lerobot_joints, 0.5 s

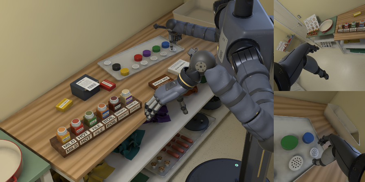R joints -14 37 32 88 2 -87 78, 284 -686 48, 0 0 -100, -26 -97 0, 62, tips 15 8 125, 23 85 126, 7 85 126, -10 40 66, -21 39 59. L joints -21 80 65 121 89 -98 22, 374 440 463, 0 0 -100, -100 0 0, 96, tips 15 12 123, 21 -106 124, 4 -106 125, -13 -107 122, -28 -104 102. Torso joints 808. Base. Camera 409 1328 1238, 5 -79 -61, -100 -1 -6
{"right_j1.pos": -14.1, "right_j2.pos": 37.1, "right_j3.pos": 31.9, "right_j4.pos": 88.0, "right_j5.pos": 2.5, "right_j6.pos": -86.7, "right_j7.pos": 78.4, "right_grip.pos": 64, "right_thumb_x.pos": 14.9, "right_thumb_y.pos": 8.2, "right_thumb_z.pos": 124.7, "right_index_x.pos": 23.4, "right_index_y.pos": 84.9, "right_index_z.pos": 125.6, "right_middle_x.pos": 6.6, "right_middle_y.pos": 84.8, "right_middle_z.pos": 125.6, "right_ring_x.pos": -9.7, "right_ring_y.pos": 40.2, "right_ring_z.pos": 65.6, "right_little_x.pos": -21.2, "right_little_y.pos": 38.8, "right_little_z.pos": 59.5, "left_j1.pos": -21.2, "left_j2.pos": 79.7, "left_j3.pos": 65.1, "left_j4.pos": 121.4, "left_j5.pos": 88.8, "left_j6.pos": -98.3, "left_j7.pos": 22.2, "left_grip.pos": 100, "left_thumb_x.pos": 15.0, "left_thumb_y.pos": 12.0, "left_thumb_z.pos": 123.1, "left_index_x.pos": 21.1, "left_index_y.pos": -105.7, "left_index_z.pos": 124.2, "left_middle_x.pos": 4.0, "left_middle_y.pos": -106.2, "left_middle_z.pos": 125.3, "left_ring_x.pos": -12.5, "left_ring_y.pos": -106.9, "left_ring_z.pos": 121.5, "left_little_x.pos": -28.1, "left_little_y.pos": -104.4, "left_little_z.pos": 102.2, "t1.pos": 808.1, "forward.pos": 0.0, "left.pos": 0.0, "turn_left.pos": 0.0}

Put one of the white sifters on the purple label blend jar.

{"right_j1.pos": -13.1, "right_j2.pos": 35.8, "right_j3.pos": 30.2, "right_j4.pos": 84.7, "right_j5.pos": 1.0, "right_j6.pos": -83.4, "right_j7.pos": 79.4, "right_grip.pos": 51, "right_thumb_x.pos": 15.0, "right_thumb_y.pos": 14.8, "right_thumb_z.pos": 124.7, "right_index_x.pos": 23.4, "right_index_y.pos": 77.0, "right_index_z.pos": 125.6, "right_middle_x.pos": 6.6, "right_middle_y.pos": 76.3, "right_middle_z.pos": 125.6, "right_ring_x.pos": -9.8, "right_ring_y.pos": 40.3, "right_ring_z.pos": 65.8, "right_little_x.pos": -21.0, "right_little_y.pos": 39.0, "right_little_z.pos": 58.6, "left_j1.pos": -21.2, "left_j2.pos": 79.7, "left_j3.pos": 65.1, "left_j4.pos": 121.4, "left_j5.pos": 88.8, "left_j6.pos": -98.3, "left_j7.pos": 22.2, "left_grip.pos": 100, "left_thumb_x.pos": 15.0, "left_thumb_y.pos": 12.0, "left_thumb_z.pos": 123.1, "left_index_x.pos": 21.1, "left_index_y.pos": -105.7, "left_index_z.pos": 124.2, "left_middle_x.pos": 4.0, "left_middle_y.pos": -106.2, "left_middle_z.pos": 125.3, "left_ring_x.pos": -12.5, "left_ring_y.pos": -106.9, "left_ring_z.pos": 121.5, "left_little_x.pos": -28.1, "left_little_y.pos": -104.4, "left_little_z.pos": 102.2, "t1.pos": 808.1, "forward.pos": 0.0, "left.pos": 0.0, "turn_left.pos": 0.0}
